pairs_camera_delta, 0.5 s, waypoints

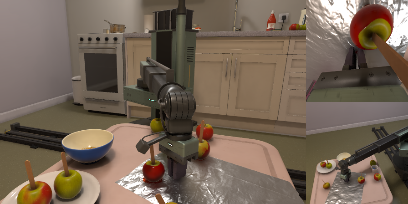R 64 186 575, 0 97 25, -60 -20 78, 9. Base. Camera 337, 0 -97 -25

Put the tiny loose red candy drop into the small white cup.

position x=+0 y=-31 z=-8 grip=-2 | base forward=+0 left=+0 turn_left=+0.0
